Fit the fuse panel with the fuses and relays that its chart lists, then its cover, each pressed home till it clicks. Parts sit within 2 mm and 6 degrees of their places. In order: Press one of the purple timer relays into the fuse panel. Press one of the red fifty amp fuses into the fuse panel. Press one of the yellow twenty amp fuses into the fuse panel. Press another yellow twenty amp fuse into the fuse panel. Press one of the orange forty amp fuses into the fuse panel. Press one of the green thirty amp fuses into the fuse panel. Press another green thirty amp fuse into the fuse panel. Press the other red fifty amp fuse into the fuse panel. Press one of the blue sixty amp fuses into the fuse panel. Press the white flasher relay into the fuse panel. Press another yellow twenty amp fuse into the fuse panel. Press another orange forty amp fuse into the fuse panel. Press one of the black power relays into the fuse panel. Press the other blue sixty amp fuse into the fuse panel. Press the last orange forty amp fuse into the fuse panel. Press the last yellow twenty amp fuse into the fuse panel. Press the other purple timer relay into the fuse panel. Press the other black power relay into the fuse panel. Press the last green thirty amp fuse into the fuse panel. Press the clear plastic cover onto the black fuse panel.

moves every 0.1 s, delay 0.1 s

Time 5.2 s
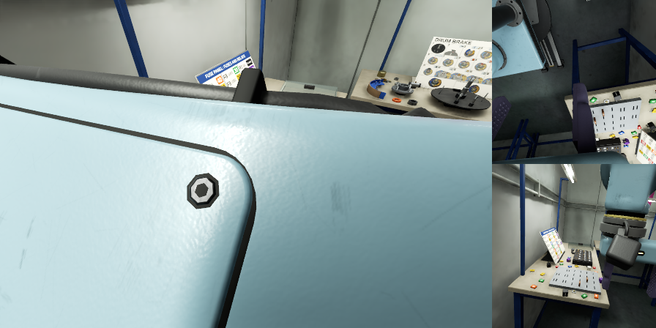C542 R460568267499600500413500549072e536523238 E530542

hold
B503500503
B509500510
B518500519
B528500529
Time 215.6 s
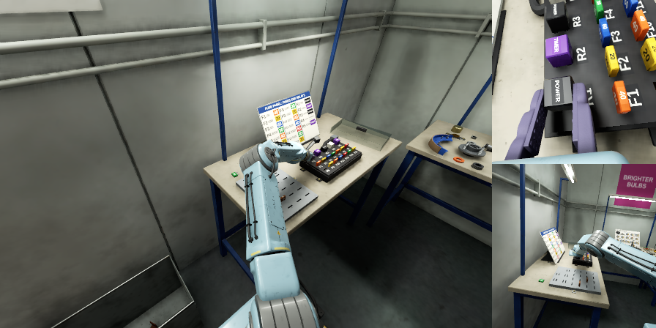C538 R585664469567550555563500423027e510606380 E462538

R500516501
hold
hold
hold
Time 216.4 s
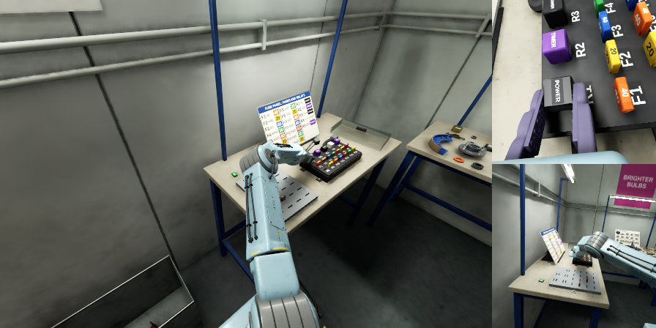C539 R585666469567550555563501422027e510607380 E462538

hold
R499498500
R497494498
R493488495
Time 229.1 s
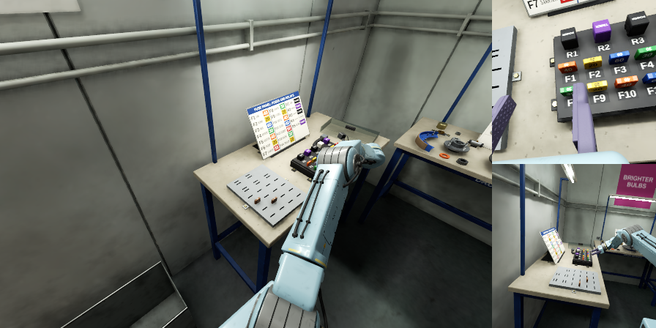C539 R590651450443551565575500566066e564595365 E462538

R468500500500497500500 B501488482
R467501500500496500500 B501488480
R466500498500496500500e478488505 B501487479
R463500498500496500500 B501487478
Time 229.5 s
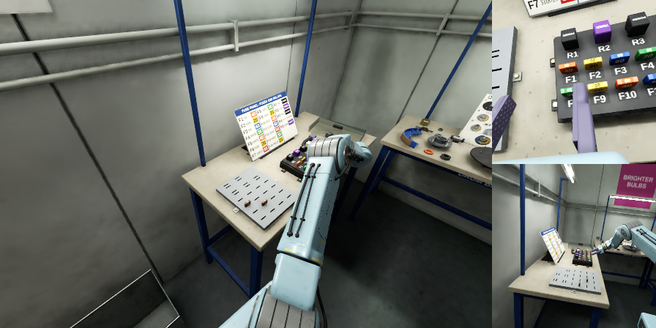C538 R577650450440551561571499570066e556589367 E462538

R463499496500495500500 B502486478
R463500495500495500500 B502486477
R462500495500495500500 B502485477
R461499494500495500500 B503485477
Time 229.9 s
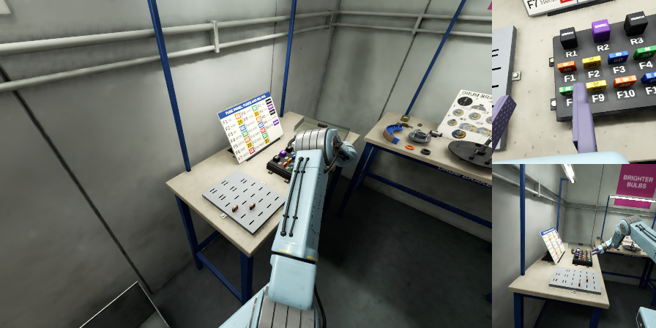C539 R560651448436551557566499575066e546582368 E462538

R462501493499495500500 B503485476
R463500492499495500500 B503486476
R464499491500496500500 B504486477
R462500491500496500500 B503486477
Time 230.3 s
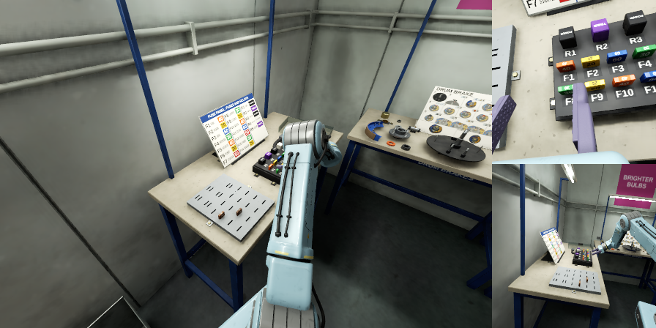C539 R544650445432551552561500580066e537576367 E462538

R466501490500496500500 B503486478
R469500489500495500500 B504487479
R467500490500495501500 B505487479
R471500489500496500500e482492497 B504488480
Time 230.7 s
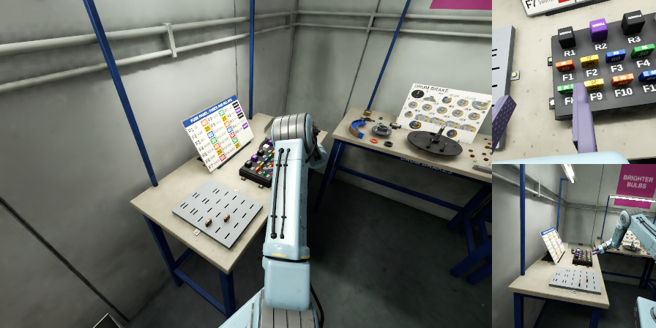C539 R528651440429551548555499583066e530571366 E462538

R473500489500497500500 B503488482
R475499490500497500500 B504490483
R478500491500497500500 B504491484
R479500491500497500500 B503491486
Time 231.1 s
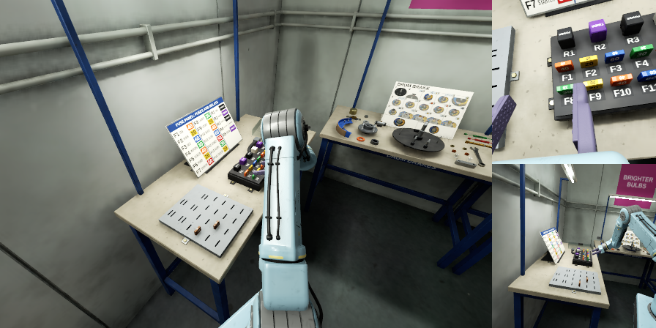C539 R516650435426551544551499586066e522568364 E462538

R483499492500497500500 B503492488
R485500494 B503494490
R488500494499498500500 B502495491
R491500495 B502496493
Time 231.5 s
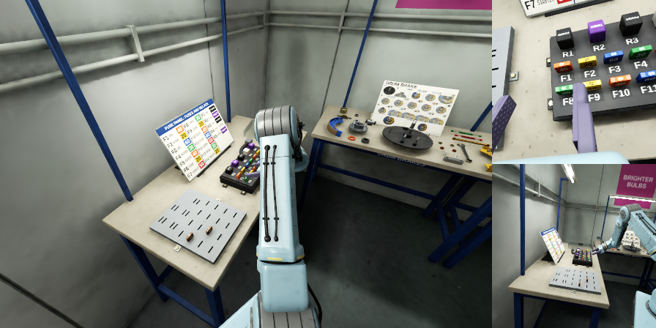C539 R508651432424551541547499588066e519566363 E462538

R494500497500499500500 B502497495
R495500498
R499499498
R498500499 B500500499
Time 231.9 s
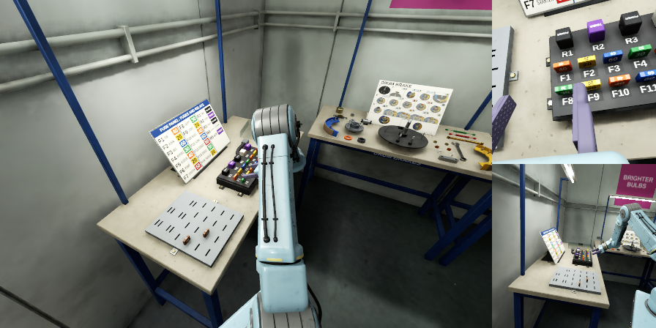C539 R505650430424551540546500589066e517565362 E462538

R496501499500499500500 B501499497
R495500497 B501497496
R492500496500499500500 B501496495
R491499495500499500500 B502496494
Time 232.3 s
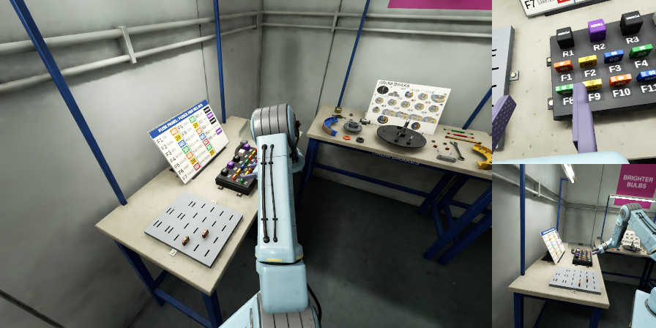C539 R503651429423551539545500589066e517564362 E462538

R489500495500498500500 B502496492
R488500493500498500500 B503495491
R486500492500498500500 B503494490
R484500492500498500500 B503493489
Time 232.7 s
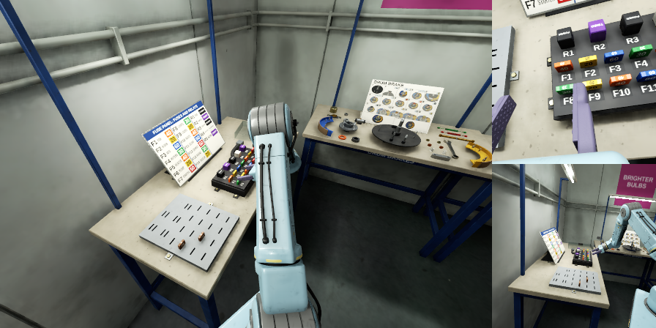C538 R499650427423551537543499590066e514563361 E462538

R485500490500498500500 B504493487
R482500489500497500500 B504492486
R481500489500497500500 B504492486
R482500488500497500500 B505492486
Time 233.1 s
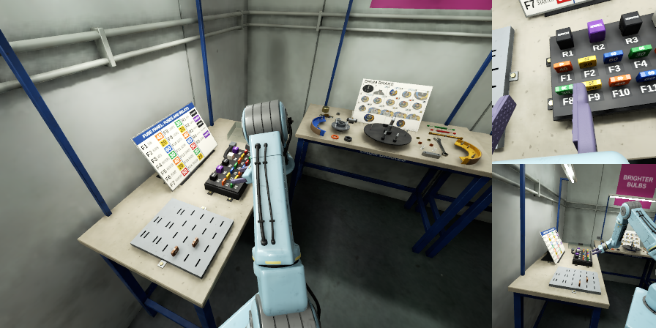C539 R492651423421551535540499592066e512561359 E462538

R479501487500497500500 B505492485
R480500486500497500500 B505491484
R481499485500497500500 B505491484
R480500485500497500500 B505491484
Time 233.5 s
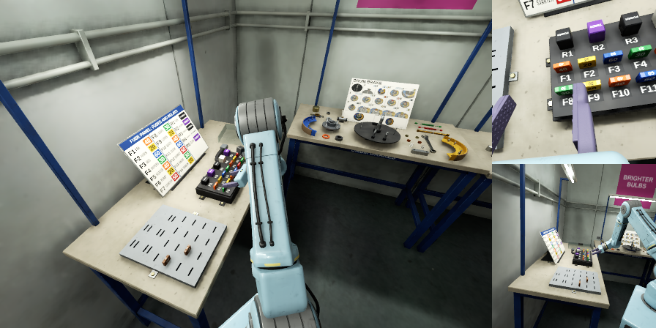C539 R483651417420551531536499593066e507559357 E462538

R480501485500496500500 B505491484
R481500485500496500500 B506491484
R481499485500497500500 B506492484
R481499485500497500500 B506492484
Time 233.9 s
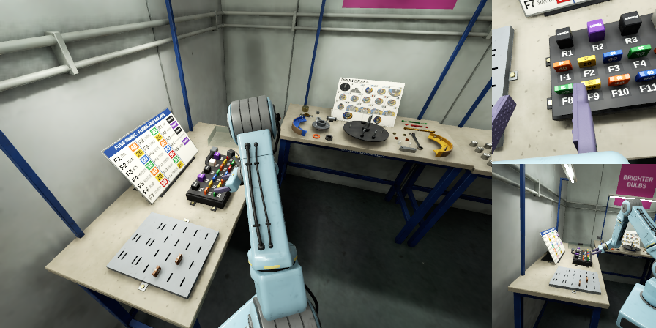C539 R474651410418551527531499595066e503557354 E462538

R483500485500497500500 B505492485
R484501485499497500500 B505492485
R485500485499497500500 B506493485
R485500486500497500500 B505493486
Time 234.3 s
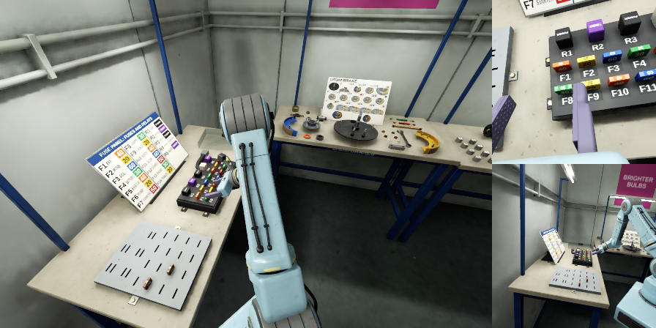C539 R466651403417551523527500596066e500555352 E462538

R486500488 B505493488
R489499488500498500500 B505494489
R488500489500497500500 B504495490
R492500490 B504496491
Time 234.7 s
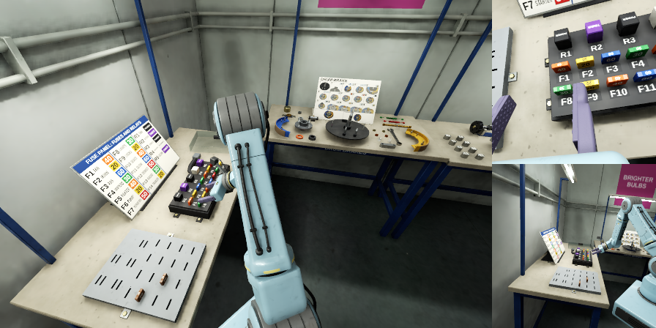C539 R461651398417551520523500597066e497553349 E462538

R492500491500499500500 B503496491
R493500493500499500500 B502496493
R495499494500499500500 B502497494
R495500495500499500500 B502498496
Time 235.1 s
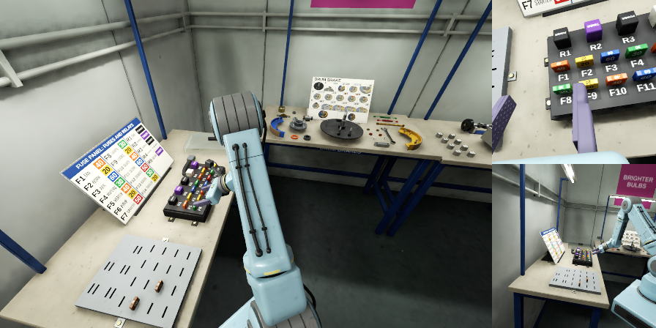C539 R457651394416551518521499598066e495552348 E462538

R497500497 B502499497
R499500499
hold
hold
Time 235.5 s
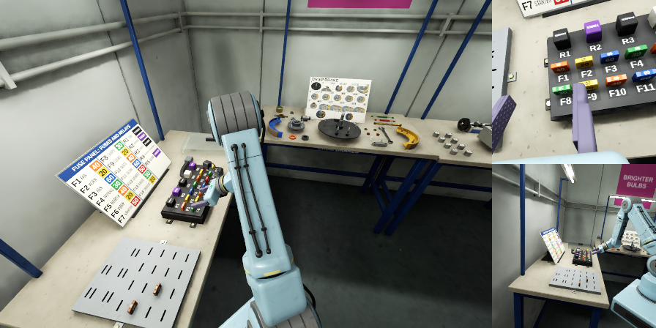C539 R456650392416551518520499598066e495552347 E462538

hold
hold
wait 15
E504511
E516536
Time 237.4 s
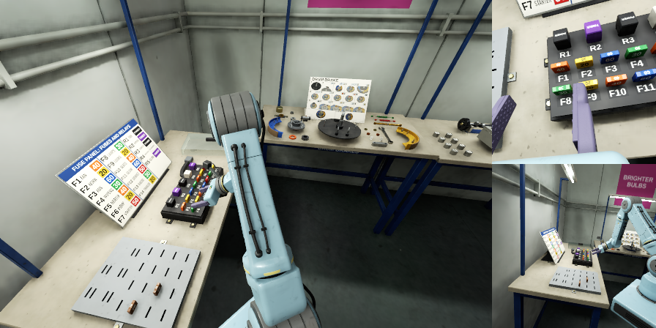C539 R456650393416551518520499598066e495552347 E462538

E530568
E541592
E544599
E537583
